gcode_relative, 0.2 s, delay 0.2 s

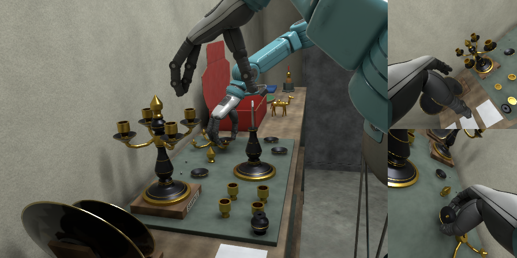R 530 -152 58, 0 0 -100, 65 76 1, 44, tips 15 14 124, 21 74 125, 4 73 125. L 418 298 312, 0 0 -100, -100 0 0, 96, tips 15 12 123, 21 -106 124, 4 -106 125. Camera 268 810 408, 34 -89 -30, -94 -33 -8

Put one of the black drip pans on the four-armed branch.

T1 G91 G1 X0.0 Y0.0 Z0.0 A0.0 B0.0 C0.0 S29.3
